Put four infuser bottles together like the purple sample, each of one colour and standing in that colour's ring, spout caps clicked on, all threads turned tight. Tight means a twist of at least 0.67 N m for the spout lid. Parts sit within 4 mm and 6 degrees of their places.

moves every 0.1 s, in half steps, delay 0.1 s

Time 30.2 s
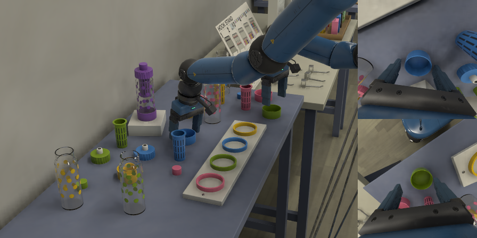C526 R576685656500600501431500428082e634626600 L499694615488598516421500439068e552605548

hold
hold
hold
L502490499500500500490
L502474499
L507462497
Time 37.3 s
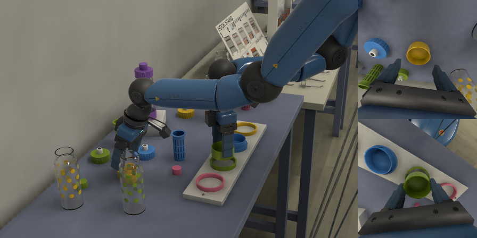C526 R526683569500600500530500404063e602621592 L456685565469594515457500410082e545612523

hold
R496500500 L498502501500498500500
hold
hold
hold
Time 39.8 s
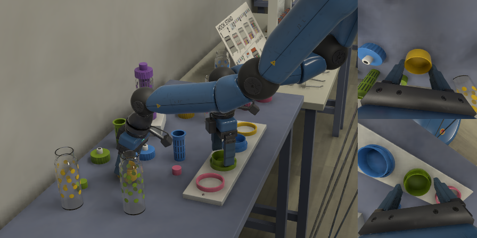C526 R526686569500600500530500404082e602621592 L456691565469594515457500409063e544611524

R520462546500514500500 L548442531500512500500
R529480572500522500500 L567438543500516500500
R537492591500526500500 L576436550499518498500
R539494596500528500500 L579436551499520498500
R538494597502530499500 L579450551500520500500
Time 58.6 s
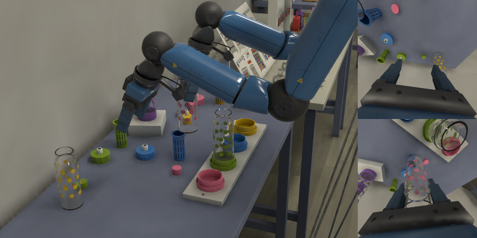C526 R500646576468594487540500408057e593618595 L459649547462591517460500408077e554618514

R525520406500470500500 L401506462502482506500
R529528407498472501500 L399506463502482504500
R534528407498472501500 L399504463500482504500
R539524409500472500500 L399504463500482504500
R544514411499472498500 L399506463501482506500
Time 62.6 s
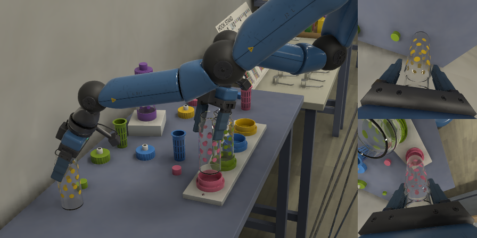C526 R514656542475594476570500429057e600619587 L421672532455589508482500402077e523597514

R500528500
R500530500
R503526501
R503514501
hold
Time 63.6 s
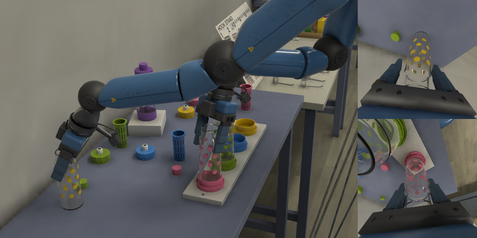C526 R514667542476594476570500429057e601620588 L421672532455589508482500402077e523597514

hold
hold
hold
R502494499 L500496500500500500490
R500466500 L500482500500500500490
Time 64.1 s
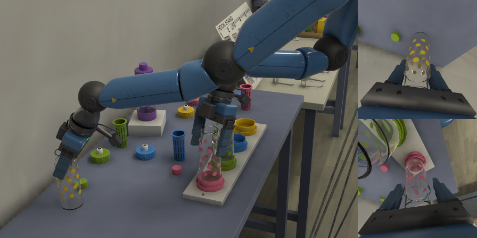C526 R514667542475594476570500429077e601620588 L421672532455589508482500402056e523597514

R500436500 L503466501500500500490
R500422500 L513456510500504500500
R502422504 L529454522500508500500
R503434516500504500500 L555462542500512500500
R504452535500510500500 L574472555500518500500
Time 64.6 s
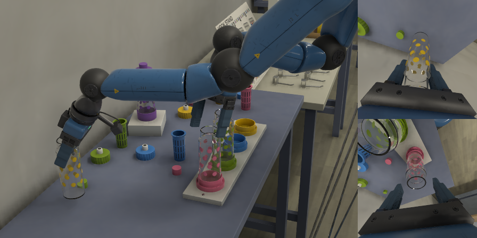C526 R514651542475594476570501429077e599619587 L424663534455589510479500402057e529602514

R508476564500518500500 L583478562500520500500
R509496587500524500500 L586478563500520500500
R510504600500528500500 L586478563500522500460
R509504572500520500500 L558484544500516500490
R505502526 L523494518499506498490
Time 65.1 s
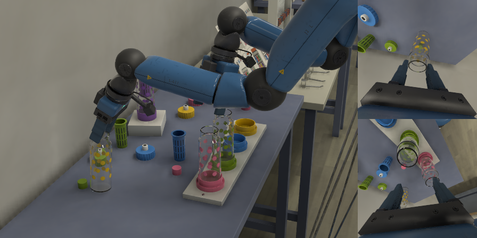C526 R516645563471594481554500416077e604622594 L448656552457588518461500408047e549616516

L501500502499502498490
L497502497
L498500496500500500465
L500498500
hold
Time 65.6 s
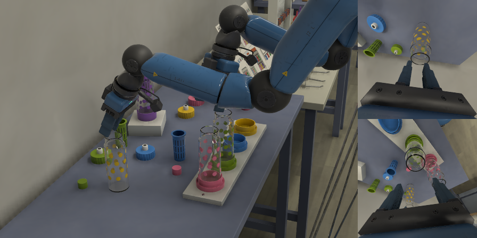C526 R516645564471594482554501416077e604622594 L449655552458589519459500409015e548615516

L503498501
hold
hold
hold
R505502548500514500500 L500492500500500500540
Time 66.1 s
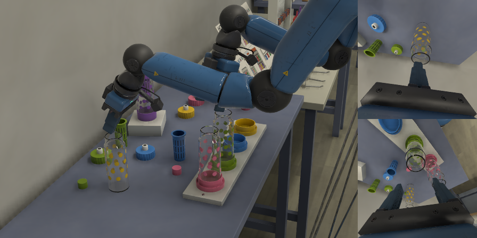C526 R516645564470594482554501416077e605622594 L449655553458589518459500409000e549616516

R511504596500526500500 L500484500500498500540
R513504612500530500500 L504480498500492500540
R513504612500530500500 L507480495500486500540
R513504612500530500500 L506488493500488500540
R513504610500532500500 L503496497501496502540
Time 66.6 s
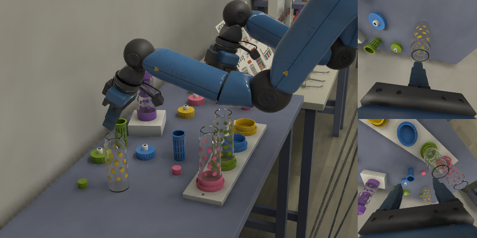C526 R519647590467594489532500405077e612624601 L450651552457589516466500406000e549616517

R512504608502532499500 L500500500500500500540
R513504610502530499500 L500500500500500500540
R513504612500530500500 L500500500500500500540
R515504611501532502500 L500500500500500500539
R514504609503532501500
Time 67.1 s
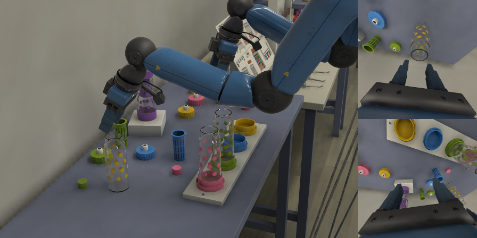C526 R523648620465594498503499400077e615625606 L450651551456589515466500406059e549616516

R514504609502530499500
R513504610502530499500
R513504612502532499500
R513504612500532500500
R513504612500530500500
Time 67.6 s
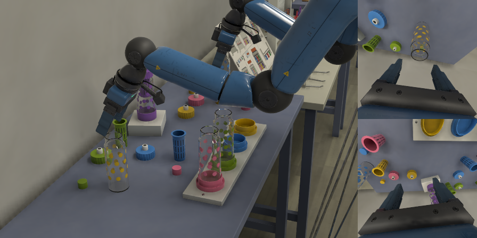C526 R527649651467594509474500404077e612623612 L450651551456589515466500406077e549616516

R514504609502530499500
R514502609502532499500
R514502609502532499500
R514504609502530499500
R514504609503530501500
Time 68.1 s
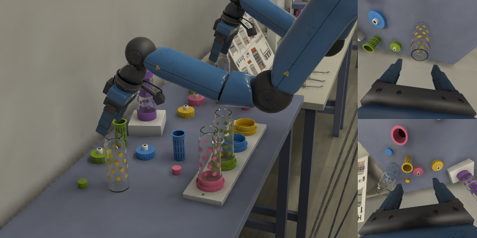C526 R530650678471594517449500414077e607621621 L450651551456589515466500406077e549616516

R515502611501532502500
R515502611500532500500
R515502600502528499500
R509502561502516499500
hold
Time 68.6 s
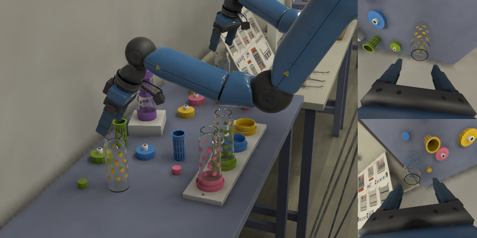C526 R535652710477594525426500433077e600613637 L450651552456589515466500406077e549616516

hold
R498496496
hold
hold
L501498502
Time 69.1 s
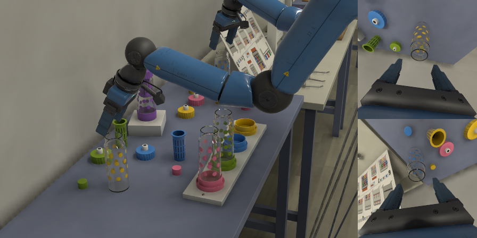C526 R535651710477594526426500433077e600613637 L450651551456589515466500406077e549616516

hold
hold
hold
R502500499500502500500 L501518497
L500542496
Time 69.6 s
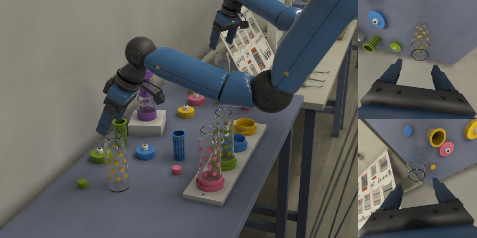C526 R535652710477594526425500434077e600613637 L450652551456589515466500406077e550616516

R500500500 L500570496
L500588500
L500574500
L500544500
L502520499
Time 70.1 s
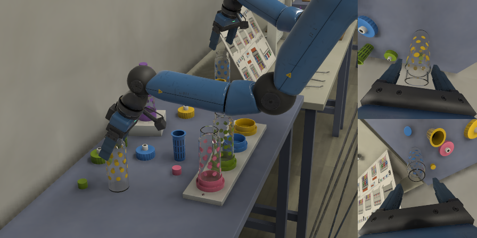C526 R535652710477594526425500434077e600613637 L450670551457589515466500406077e551617516

hold
hold
hold
L500498500500500500471
hold
L500500500
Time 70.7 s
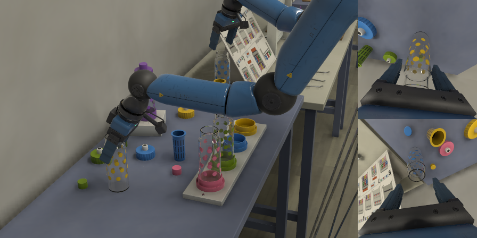C526 R535652710477594526425500434077e600613637 L450671551456589515466500406076e551617516

hold
hold
hold
L500496500500500500490
L500482500
L503464501
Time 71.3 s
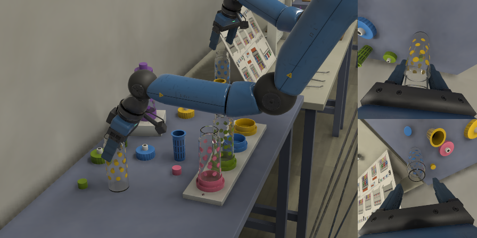C526 R535652710477594526425500434077e600613637 L450671551456589515466500406056e551617516

L516454513500504500500
L534452524500508500500
L555452542500514500500
L572454556500520500500
L581456561500522500500
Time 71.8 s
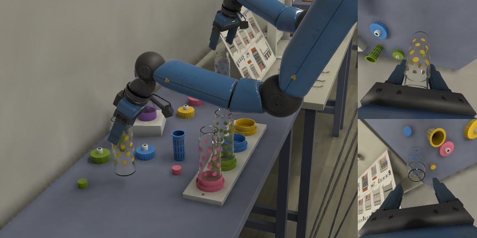C526 R535652710477594526425500434077e600613637 L459658558457589519459500409056e558620516

L581456561500522500500
L581456561500522500500
L580460559499522498500
L577470558501522497500
L577480558502522499500
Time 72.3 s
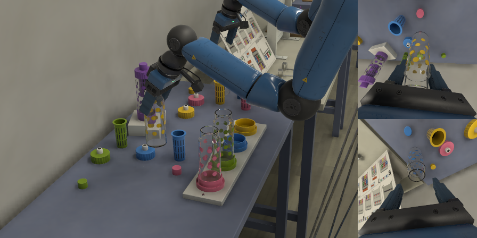C526 R535652710477594526425500434077e600613637 L481647575462589527441499419056e567622518

L582490563500522500500
L587498565500522500500
L586502563500522500500
L585506561502524499500
L586512563501524497500
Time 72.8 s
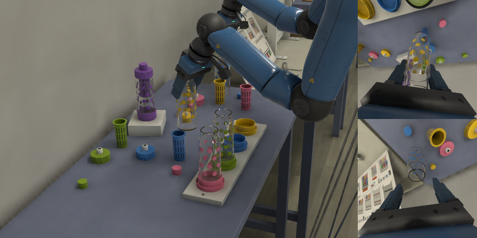C526 R535652710477594526425500434077e600613637 L502645590468589533427499431056e573624518

L586518563499522498500
L586522563500522500500
L586522563502524499500
L588522562502524499500
L586518563500524500500
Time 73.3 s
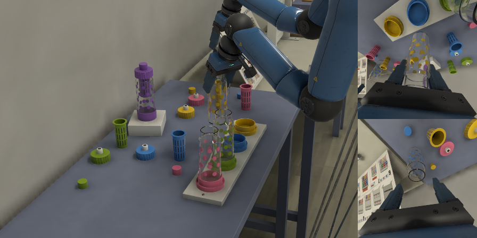C526 R535652710477594526425500434077e600613637 L528651609477589540413500451056e580624520

L589510564500524500500
L582504558502522499500
L550508535
L516514513
L500512500500502500500
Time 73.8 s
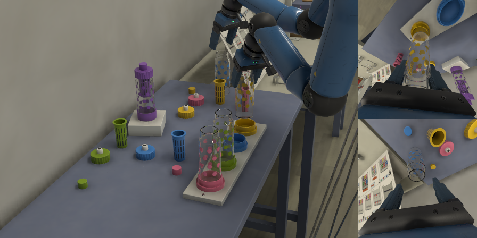C526 R535652711477594526425500434077e600613637 L547654623484589544406500466056e582623524

hold
hold
hold
R500518500 L502514499
R500542500 L502528499
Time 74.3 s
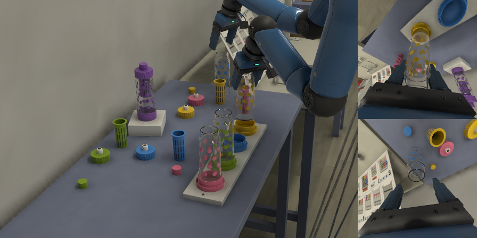C526 R535652711477594526425500434077e600613637 L546656623484589544406500467056e582624524

R501570497 L502530499
R501586497 L500524500
R499572498 L499514498
R500544500 L500504500
R500520500
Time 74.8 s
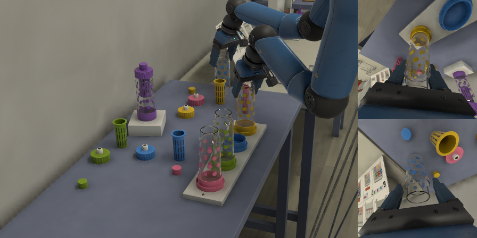C526 R534670710478594526425500434077e601614636 L547662623484589544406499467056e582624523

R502506499
hold
hold
L499514498
R500498500500500500471 L500528500500500500521
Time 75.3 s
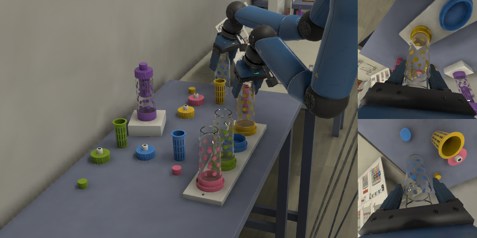C526 R535672710477594526425500434077e601614636 L547663623484589544406499467056e582624522

L500522500
hold
hold
hold
R500500500
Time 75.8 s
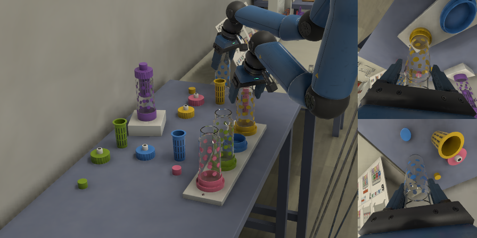C526 R535672710477594526425500434057e601614636 L547667623484589544406499467077e582624522

R500498500500500500490 L500494500
R500482500500500500490 L502466499
R499462498 L500434500
R492436486500496500500 L500420500
R484416472500492500500 L499422498
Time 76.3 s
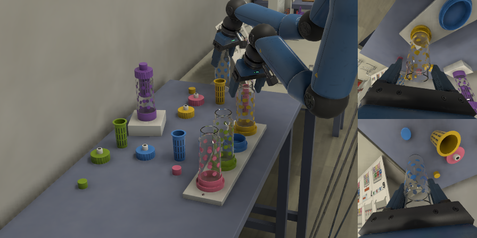C526 R534666710477594526425500434057e601614635 L547657623484588544406499467077e582623524

R480408465500492500500 L486436488499498498500
R477412458500492500500 L469454479499496498485
R472440449500488500500 L449482468500494500500
R466472436500484500500 L433508457500494500500
R462492418498482501500 L425524452500492500500
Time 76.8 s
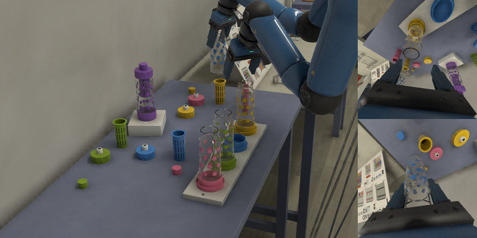C526 R528646698475594524432501427057e599615631 L538645617483589543407500463062e579623524

R463498405498480501500 L424530450500492500500
R467502399500478500500 L421536447501492502500
R472504399500476500500 L421540447501492502500
R475506397500476500500 L422542445498492501500
R482510397498476501500 L422542446498492501500
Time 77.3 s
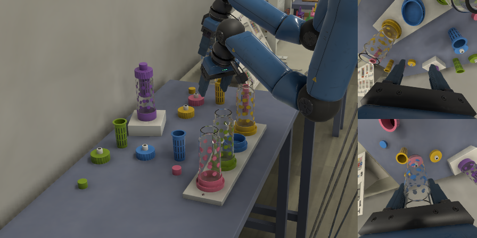C526 R519646672471594518448500414057e600619620 L516655603480589542410500457062e576624518

R490512396498476501500 L421542447500490500500
R496512395500476500500 L421542449500490500500
R502512394500476500500 L430546454501492502500
R507512395497476499500 L445544463501494502500
R516512395497476499500 L468526477
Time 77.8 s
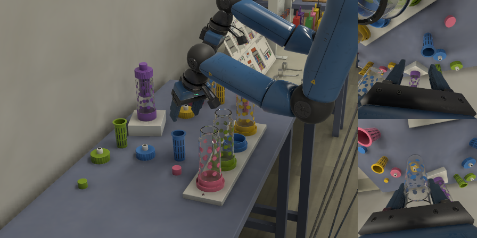C526 R517650643467594511469500405057e608623610 L496668589477589541413501450062e571624516

R521512397500476500500 L491508493
R528512399500476500500
R533512399498476501500
R538508401498478501500
R541504404500478500500
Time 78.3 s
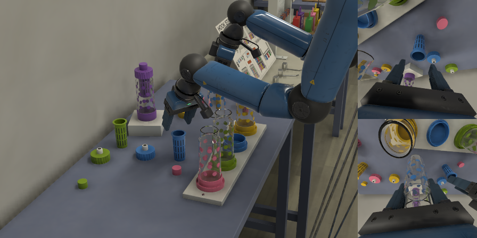C526 R524653614465594503491500400057e620626603 L493670588476588540414500449062e571623516

R547502406500478500500
R547502412497480499500
R529510446497488499500
R510516483
R500512500
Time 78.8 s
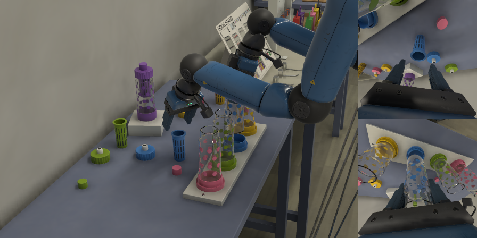C526 R534655594466594498507500400057e630626601 L493670587476588540414500449062e571623516

R499504503500500500500
hold
hold
R500512500
R500526500
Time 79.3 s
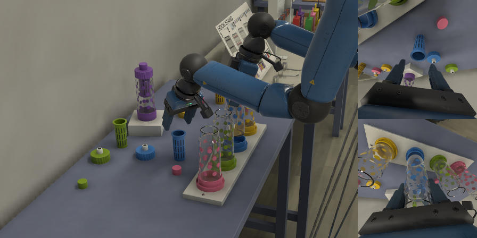C526 R534656594465594497507500400057e630626601 L493670588476588540414500449062e571623516

R500530500
R502528499
R502516499
hold
hold
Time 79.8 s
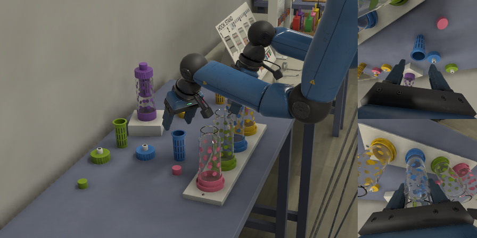C526 R534662594464593498507500400057e632626601 L493670588476588540414500449062e571623516

hold
hold
R500480500
R500458500
R498464501
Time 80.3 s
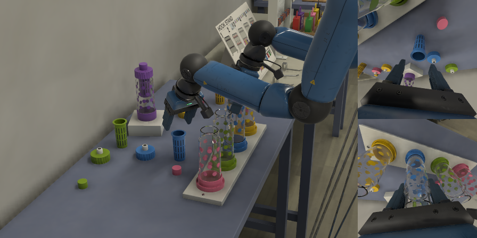C526 R534659594465594498507500400057e631626601 L493670588476588540414500449062e571623516

hold
hold
hold
R500512500
R500526500
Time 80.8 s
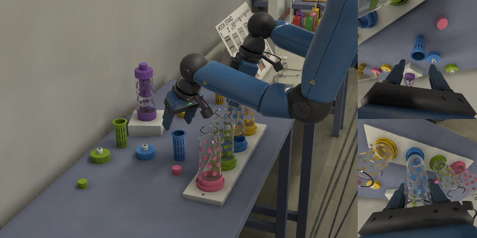C526 R534656594465594497507500400057e630626601 L493670588476588540414500449062e571623516

R502530499
R502526499
R502514499
hold
R500500500
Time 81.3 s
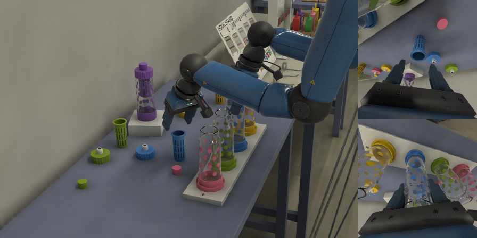C526 R534663594466594498507500400057e632626601 L493670588476588540414500449062e571623516

hold
R500502500
R500514500
R500526500500500500520
R500520500
hold
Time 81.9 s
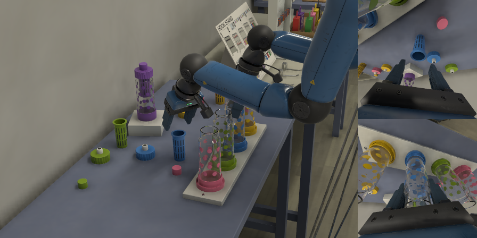C526 R534667594466594497507500400057e633626601 L493670588476588540414500449062e571623516

hold
hold
hold
R500494500
R502464499
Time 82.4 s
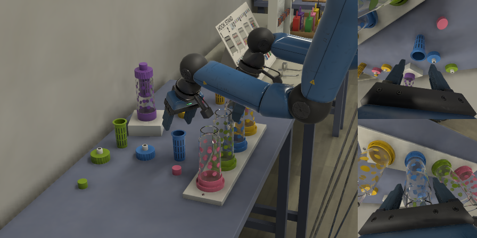C526 R534667594466594497507500400077e633626601 L493670588476588540414500449062e571623516

R500434500
R500422500
R502424504
R499436518500504500500
R498454536500508500485
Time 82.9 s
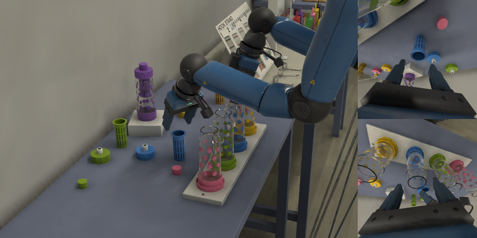C526 R534649595465594498507500400077e627626601 L493670587476588540414500449062e571623516

R497480558501514502500
R496506576502520504500
R495522589500522504500
R496526597500524504500
R495528600502524504500
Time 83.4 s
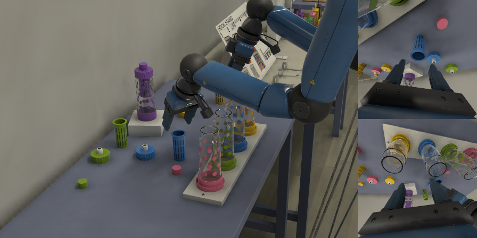C526 R533648614463593503490499400062e627626602 L493670588476588540414500449062e571623516

R495530600502524504500
R495530600502524504500
R495530600503524503500
R496532602504526505500
R496532602502526506500
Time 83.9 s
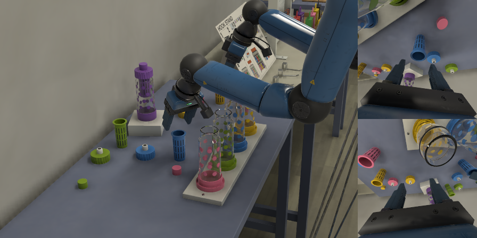C526 R532656642462592512468500405062e624626605 L493670588476588540414500449062e571623516

R496530602502524504500
R496530602503524503500
R495530600504526505500
R495530600504526505500
R496528602503524503500
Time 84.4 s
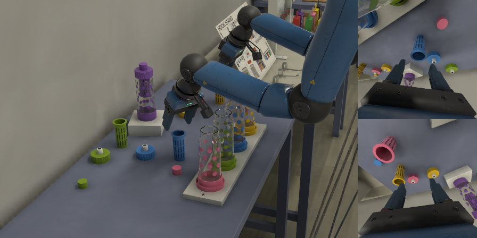C526 R531665670462590523447499415062e617624612 L493670588476588540414500449062e571623516

R497526595503522503500
R499516557503514501500
R500506520503506501500
hold
hold
